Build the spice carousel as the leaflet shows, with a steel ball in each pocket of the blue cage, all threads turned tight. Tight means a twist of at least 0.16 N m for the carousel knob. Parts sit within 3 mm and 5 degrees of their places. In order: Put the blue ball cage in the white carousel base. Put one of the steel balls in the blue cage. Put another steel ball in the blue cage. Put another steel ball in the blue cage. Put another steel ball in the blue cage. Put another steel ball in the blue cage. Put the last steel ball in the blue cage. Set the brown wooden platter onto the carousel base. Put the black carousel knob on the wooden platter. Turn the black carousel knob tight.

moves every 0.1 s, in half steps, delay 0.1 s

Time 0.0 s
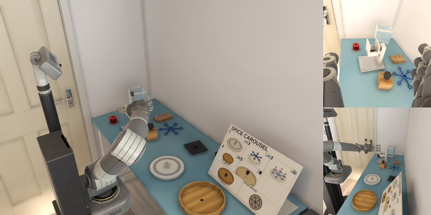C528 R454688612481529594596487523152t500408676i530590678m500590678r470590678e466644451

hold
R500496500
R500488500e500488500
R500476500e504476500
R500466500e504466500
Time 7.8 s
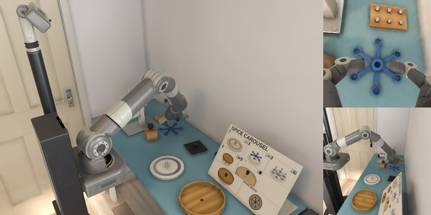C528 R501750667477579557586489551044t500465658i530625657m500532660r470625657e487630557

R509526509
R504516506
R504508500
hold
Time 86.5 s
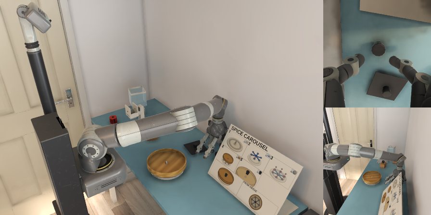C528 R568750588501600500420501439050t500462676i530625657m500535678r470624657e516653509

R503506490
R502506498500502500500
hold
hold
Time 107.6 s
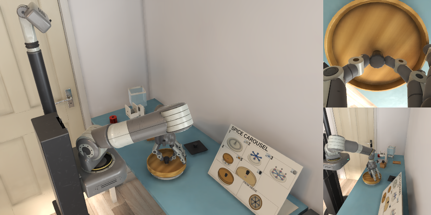C528 R495748566500600500598500481027t500474675i530598675m500524678r470598675e508634480

R500498502500602500500e480450528
R500498502500604500500
R500498500500604500500e474450530
R500498502500604500500
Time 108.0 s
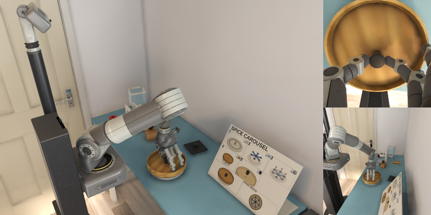C528 R495748566500600499555500416027t500474675i530595677m500524678r470596676e504622486

R500498500500604500500e472452534
R500498500500602500500
R500498500500602500500e469456538
R500498500500604500500
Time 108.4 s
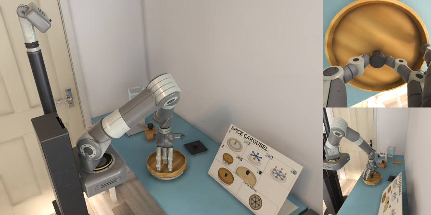C528 R495748566500600500479500402027t500474675i530595677m500524678r470596676e498612494

R500498500500604500500e467462539
R500498502500604500500
R500498502500602500500
R498498500498602500500e465472539
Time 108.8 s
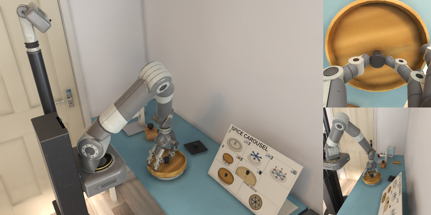C528 R495748566499600500415500448027t500474675i530595677m500524678r470596676e490603503

R500498500498604500500
R500498500500604500500
R500498500500602500500
R500498500500602500500
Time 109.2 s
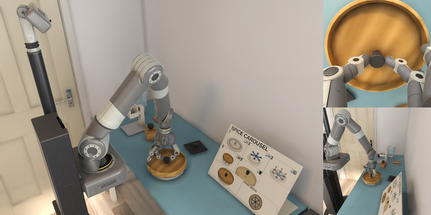C528 R495748566500600500403499524027t500474676i530595677m500524678r470596676e482597512

R500498502498602500500
R500498502498604500500e474486532
R500498500500604500500
R500498500500600500500
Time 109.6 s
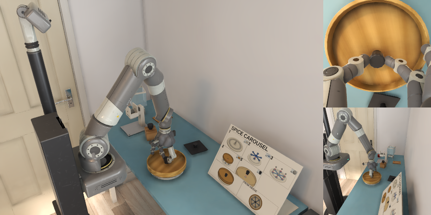C528 R495748566500600500449500586027t500473676i530595677m500524678r470596676e476594520

R500498500500582500500
R500498500500560500500
R500496500500534500500
hold
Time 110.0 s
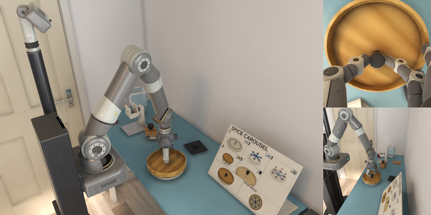C528 R495748566500600501504499600027t500473676i530595677m500524678r470596676e471592525

hold
Rt500509497m500486495r500499500
Rt500503499m500495499
R500494502t500499500m500501500r500501500
R500496500500496500500t500498500m500502500r500501500
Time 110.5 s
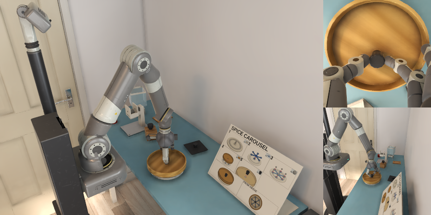C528 R495748566500600501505499600028t500473676i530595677m500524678r470595676e471592525

R500498500500476500500t500497500m500503500
R498498500500450500500t500497500m500504500
R500500500500424500500t500495500i500515492m500505500r500514492
R500500498500406500500i500522487r500518489
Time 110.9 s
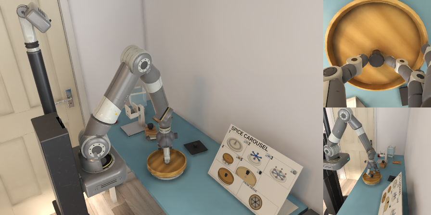C528 R495747567500600501486499599035t500469676i530595677m500527678r470596676e472592524

R500500498500398500500t500498500i500523486m500503500r500519488
R500500500500396500500i500515489r500517488
R500500500500396500500i500510492r500511492
R500500500500398500500i500506495r500508494e535518461
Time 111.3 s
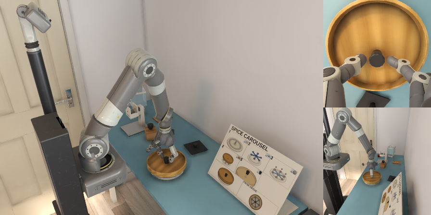C528 R494747566500600500421500562042t500466676i530618663m500531678r470616664e477594517

R500500500500398500500i500504496
R500500500500398500500i500502498r500502498
R498502500500398500500
R498502500502398500500i500504496e535530455
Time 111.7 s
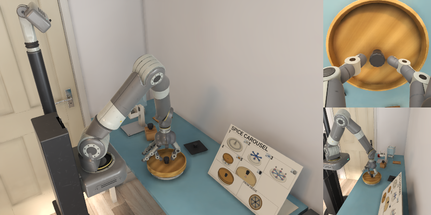C528 R495747566500600499401500487042t500466676i530622660m500531678r470624657e485599509

R500500500502398500500r500503497
R502498500500398500500
R500500500500398500500e535540459
R500502500500396500500
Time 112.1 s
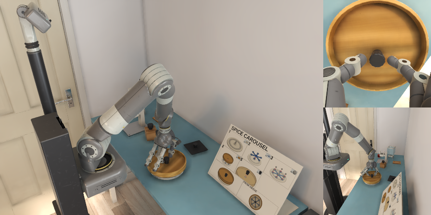C528 R495747566500600500440500420042t500466676i530621660m500531678r470622660e492605500

R500500498500396500500r500504496
R500500500500398500500e531546462
R498500500500398500500
R500500500500398500500r500503497e529552464
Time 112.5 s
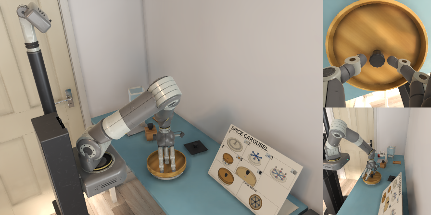C528 R495747566500600500515500401042t500466676i530621660m500531678r470622659e500615491

R500500500500396500500
R500500500500398502500r500503497e526556466
R500500500500398500500
R500502500500396500500e520554472
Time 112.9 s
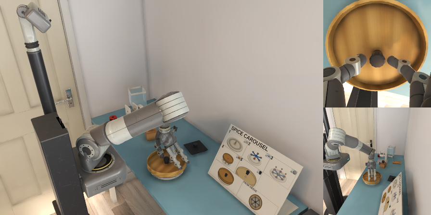C528 R495747567500600500581500441042t500466676i530621660m500531678r470621660e506627483

R498502500500396500500
R500500500500398500500r500503497e516554477
R500500500500398500500
R500500500500398500500e514558479
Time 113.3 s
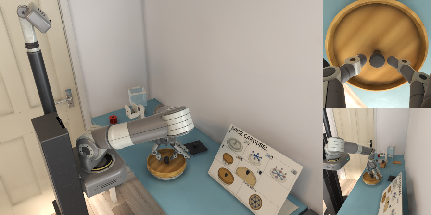C528 R495747567500600500599500517042t500466676i530621660m500531678r470621660e510638477

R500500500500396500500r500503497
R500500498500396500500e509556483
R500500500500398500500e507558487
R498500500500398500500r500503497e507560487
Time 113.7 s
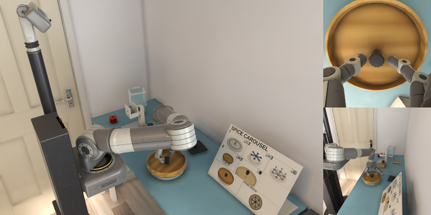C528 R495747566500600501557499582042t500466676i530621660m500531678r470619662e512651473

R500500500500396500500
R500500500500400500500r500503497e504552494
R500502500500418498500r500503497
R500500500500438498500e502532498
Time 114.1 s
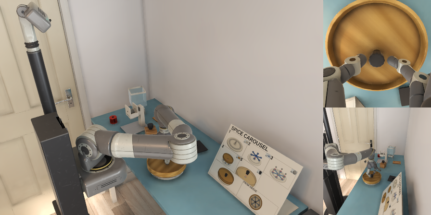C528 R494747566499600501482499598042t500466676i530621660m500531678r470617663e513664470

R500500500498466500500
hold
R500502500500500500500r500506495
hold
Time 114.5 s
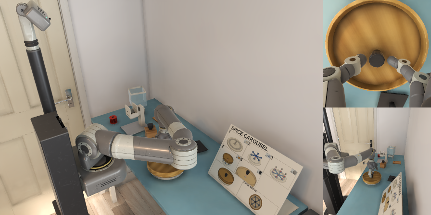C528 R495748566499600500454500589042t500466676i530621660m500531678r470616665e514668470

Rt500505500i500503497m500495500r500509492
Rt500506500
R498502500m500494500
R498502500t500506500m500494500
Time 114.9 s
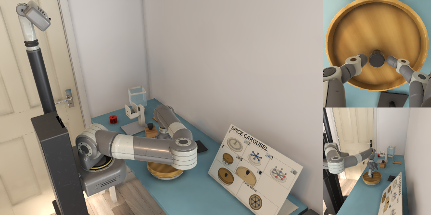C528 R495747566500600500454499589036t500469676i530621660m500528678r470620661e514668470

Rt500501500m500494500
Rt500501500m500499500
Rt500506498i500503497m500493497r500503497
Rt500511496i500499500m500486494r500499500
R500500500500504500500t500515495i500495504m500481493r500495504
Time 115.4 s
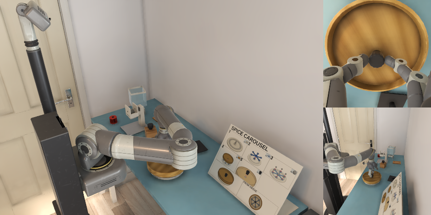C528 R494748566500600500454500589030t500471676i530620661m500525678r470620661e514668470

R500500500500524500500i500494505r500494505
R500498500500550500500t500513496i500495504r500495504e500472502
R500498500500576500500i500496503r500496503
R500500500500594500500e498452506
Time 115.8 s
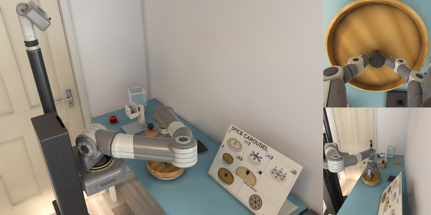C528 R495748566500600500472500596028t500473676i530612667m500524678r470612667e514665470

R500498500500602500500
R500498500500604500500e495446512
R500498500500604500500i500498501m500481493r500498501e493450517
R500498500500604500500
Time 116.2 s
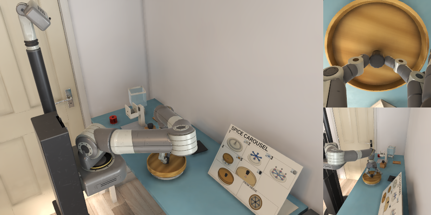C528 R495748566500600500546500589027t500473676i530610669m500524678r470610669e513653473

R500498500500602500500e491446517
R498498500500602500500i500497502r500497502
R498498500500604500500e489450519
R498498500500604500500
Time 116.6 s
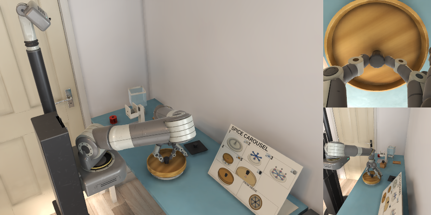C528 R495748566501600500595499530028t500473676i530607671m500524678r470607671e511641477

R500498500500604500500e484446525
R498498500500604500500i500501499r500501499
R498498500500604500500e482450525
R498498500500602500500i500500499r500500499
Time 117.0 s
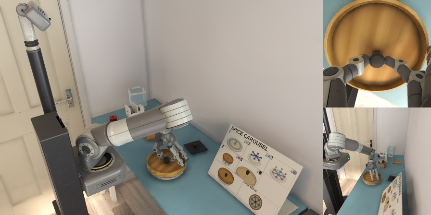C528 R495748566501600500588499452027t500473676i530605672m500524678r470605672e507629482

R500498500500602500500i500497501r500497501e478452528
R498498500500604500500i500495502r500495502
R498498500500604500500i500494503r500494503e476454530
R498498502500604500500i500493503r500493503
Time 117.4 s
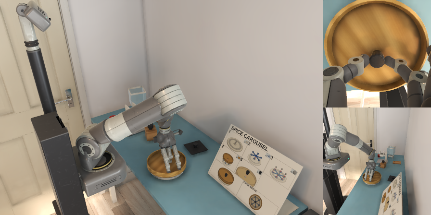C528 R495748566500600499528499404027t500473676i530602673m500524678r470602673e503618489

R500498502500604500500
R498498502500602500500e470458534
R498498502500602500500
R500498500500604500500
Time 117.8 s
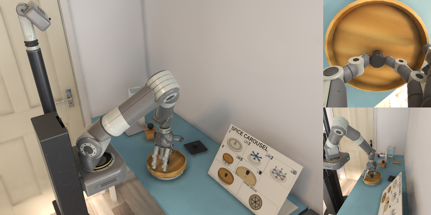C528 R495748566500600499450499413027t500473676i530596675m500524678r470596675e496609497

R500498502500604500500e467464539
R498498502500602500500
R500498500500602500500
R500498502500604498500e467474539
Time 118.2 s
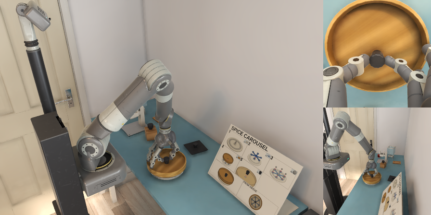C528 R495748566499600500403499475027t500473676i530596675m500524678r470596675e489601506

R498496502498604500500
R500496502500602500500
R500498502500602500500
R500498502500604500500
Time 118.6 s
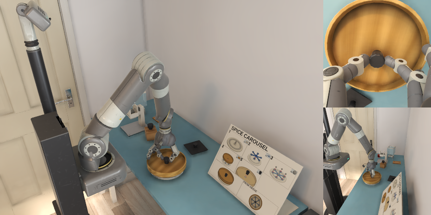C528 R495748566499600500414499551027t500473676i530596675m500524678r470596675e482596514

R500498500500604500500
R500496500500600500500
R500496500498582500500
R500498500498562500500
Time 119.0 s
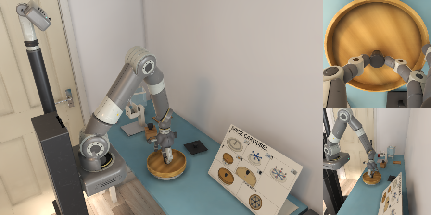C528 R494748566500600501476499597027t500473676i530596675m500524678r470596675e475592522

R500496500500532500500
R500496500500510500500
hold
hold
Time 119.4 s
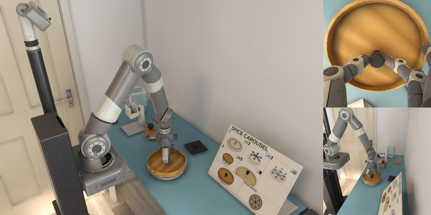C528 R494748566500600500506500600028t500473676i530596675m500524678r470596675e473592525

hold
hold
R500496500
R500494500
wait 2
R500492500t500507498m500490497
Rt500500499m500499500
R500492500t500499500m500501500
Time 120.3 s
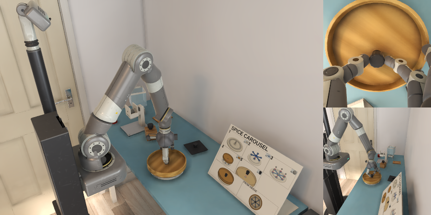C528 R495748566500600500505500600028t500472676i530596675m500524678r470596675e472592525

R500494500500496500500t500497500m500503500
R500498500500476500500t500497500m500504500
R500500500500450500500t500495500i500508496m500506500r500508496
R500500500500426500500i500516491r500516491
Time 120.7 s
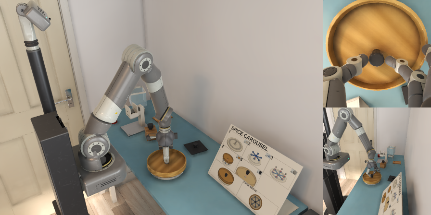C528 R495747567500600500492500600035t500469676i530596675m500528678r470596675e473591524

R498500498500408500500i500517490r500517490e530512466
R498500498500400500500t500499500i500516490r500516490
R500500498500398500500i500512491r500512491
R500500500500398500500i500510492r500510492
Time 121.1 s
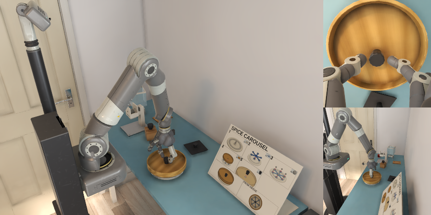C528 R494747566500600500429500570042t500466676i530615665m500532678r470615665e478593517

R500502500500398500500i500508494r500508494
R500500500500398500500
R500500500500398500500e537528457
R500500500500400502500
